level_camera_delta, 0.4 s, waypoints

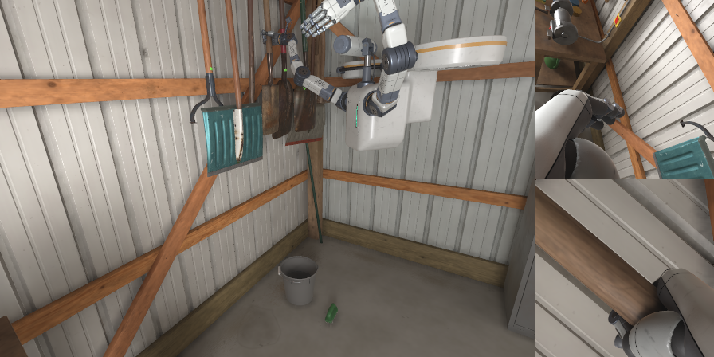R -35 -318 1828, -99 -11 2, 4 -19 98, 0, tips 35 69 94, 20 35 105, 5 29 79, -8 25 77, -18 29 89. L 171 -209 1059, -54 43 72, 67 -30 68, 96, tips 15 12 123, 21 -106 124, 4 -106 125, -13 -107 122, -28 -104 102. Camera 1533, -2 31 95, 100 5 0

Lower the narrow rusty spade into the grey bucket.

R520467484501500498500t501516482i499491493m500500500r500501495l503499500 L502500497500500500500
